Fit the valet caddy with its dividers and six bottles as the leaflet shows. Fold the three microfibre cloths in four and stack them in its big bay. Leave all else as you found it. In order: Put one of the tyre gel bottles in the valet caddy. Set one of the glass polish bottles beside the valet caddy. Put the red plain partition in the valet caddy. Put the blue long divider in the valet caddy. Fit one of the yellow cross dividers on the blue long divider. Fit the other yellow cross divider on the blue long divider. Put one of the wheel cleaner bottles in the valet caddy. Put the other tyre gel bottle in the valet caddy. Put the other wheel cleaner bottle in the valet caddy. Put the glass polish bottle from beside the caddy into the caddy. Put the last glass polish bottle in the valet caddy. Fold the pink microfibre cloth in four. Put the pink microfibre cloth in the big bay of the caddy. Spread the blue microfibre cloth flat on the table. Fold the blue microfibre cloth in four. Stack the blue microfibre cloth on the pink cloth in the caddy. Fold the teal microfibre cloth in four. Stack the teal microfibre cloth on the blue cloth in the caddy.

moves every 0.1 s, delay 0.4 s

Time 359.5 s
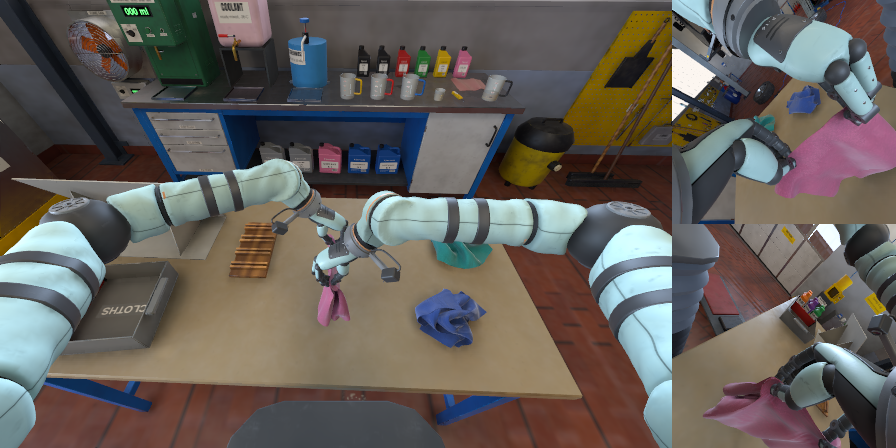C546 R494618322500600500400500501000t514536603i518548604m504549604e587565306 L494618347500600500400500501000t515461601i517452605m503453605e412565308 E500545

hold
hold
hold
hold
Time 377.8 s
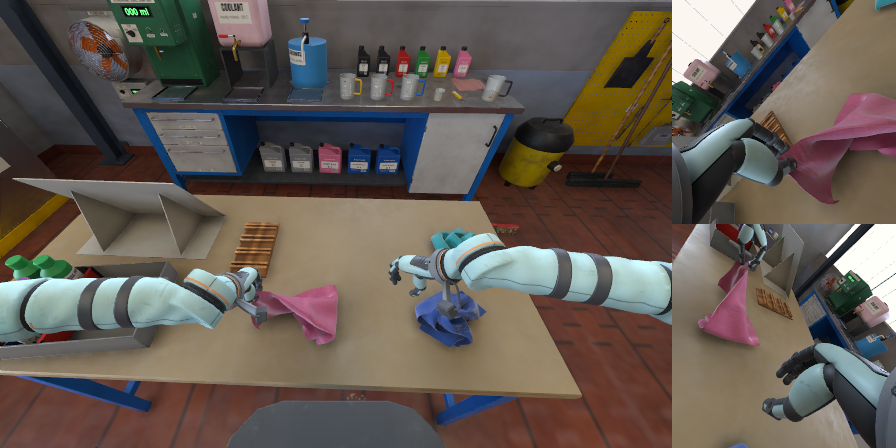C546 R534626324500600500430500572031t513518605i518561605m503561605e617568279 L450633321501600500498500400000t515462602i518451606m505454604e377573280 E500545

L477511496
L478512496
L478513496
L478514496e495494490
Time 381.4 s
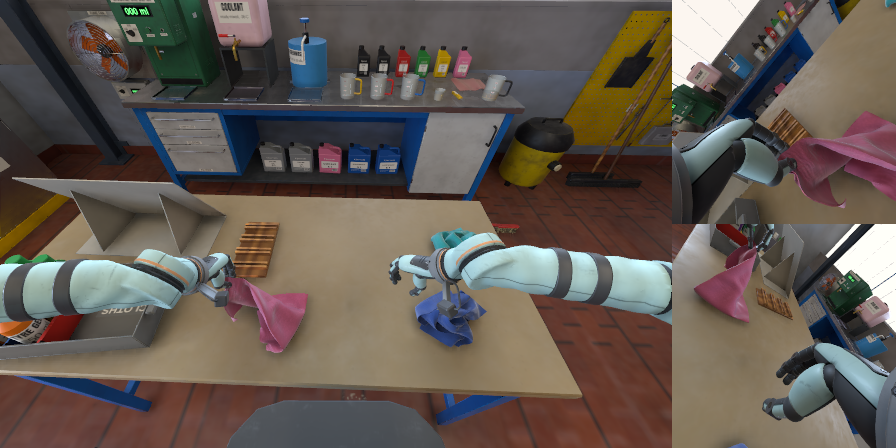C546 R534626324500600500430500572031t513518605i518561605m503561605e618568279 L438623325500600500495500400000t515462602i518451606m505454604e371558274 E500545

L525478508
L524478508
L524478509
L524478508
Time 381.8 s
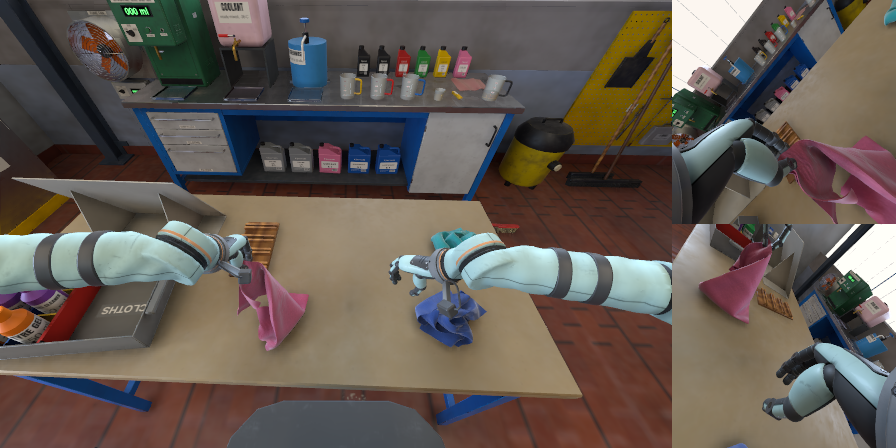C546 R534626324500600500430500572031t513518605i518561605m503561605e618568279 L449614329500600500495500400000t515462602i518451606m505454604e377558284 E500545

L524478508
L524478508
L525478508
L525479507
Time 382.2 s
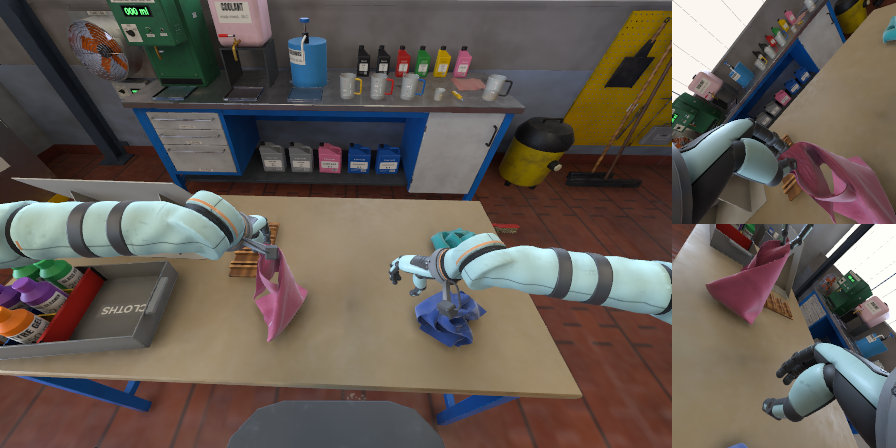C546 R534626324500600500430500572031t513518605i518561605m503561605e617568279 L461603334499600500495500400000t515462602i518451606m505454604e388554296 E500545

L525479507
L525479507
L525479506
L524479506501501499500
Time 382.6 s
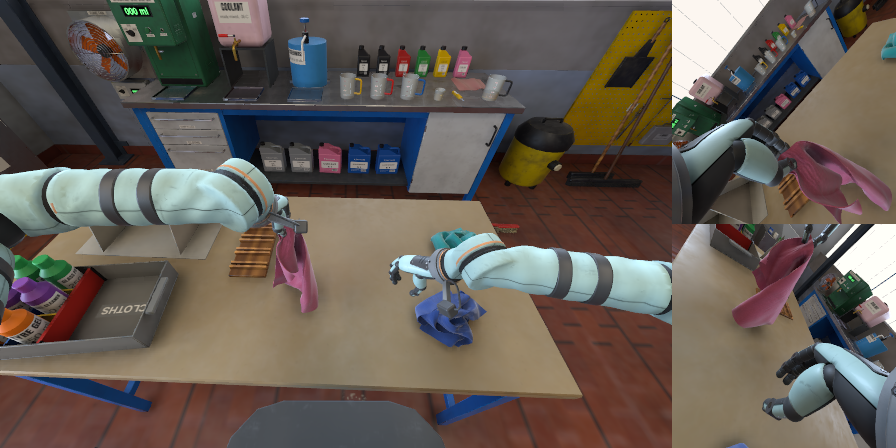C546 R534626324500600500430500572031t513518605i518561605m503561605e617568279 L471595337499600500495500400000t515462602i518451606m505454604e396550302 E500545

L522481505
L519483504
L514487503
L510490502
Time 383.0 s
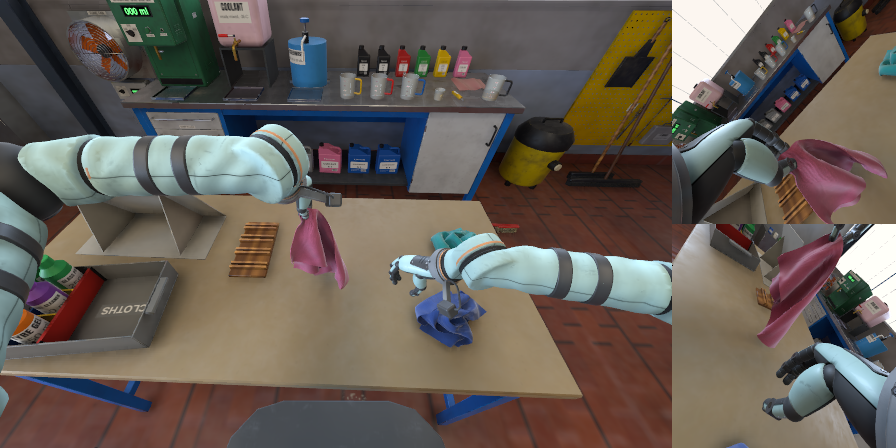C546 R534626324500600500430500572031t513518605i518561605m503561605e617568279 L482587341499600500495500400000t515462602i518451606m505454604e407544308 E500545

hold
L500497499
hold
hold
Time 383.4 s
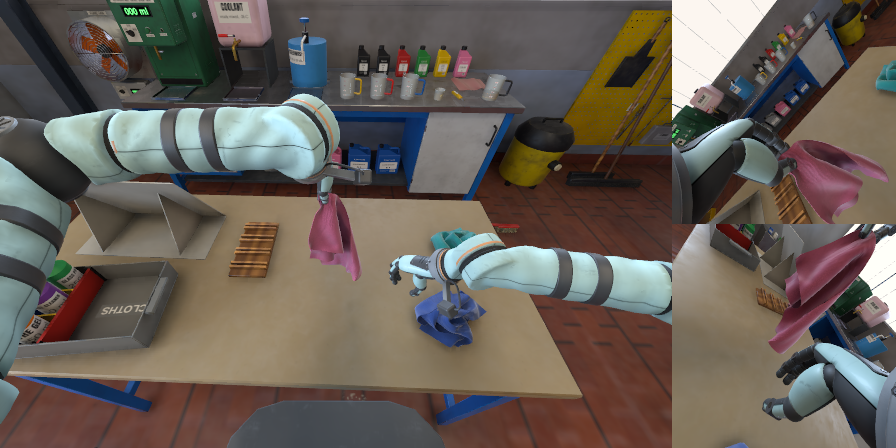C546 R534626324500600500430500572031t513518605i518561605m503561605e617568279 L491580344500600501494501400000t515462602i518451606m505454604e415539311 E500545

hold
hold
hold
hold
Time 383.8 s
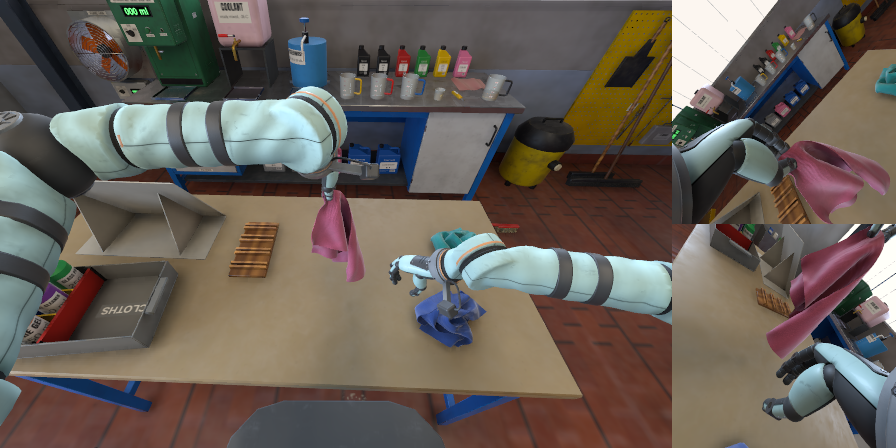C546 R534626324500600500430500572031t513518605i518561605m503561605e617568279 L493578344500600501494501400000t515462602i518451606m505454604e416538311 E500545

hold
L497499499
hold
hold
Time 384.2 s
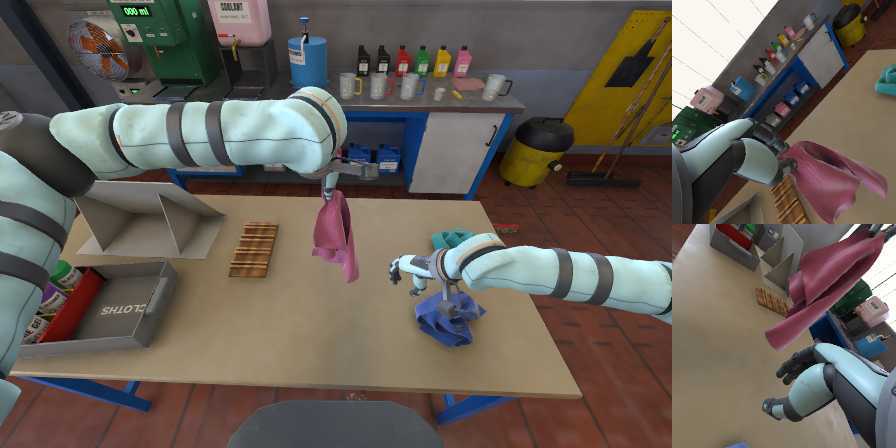C546 R534626324500600500430500572031t513518605i518561605m503561605e617568279 L492578344500600501494501400000t515462602i518451606m505454604e416538311 E500545

hold
hold
hold
hold
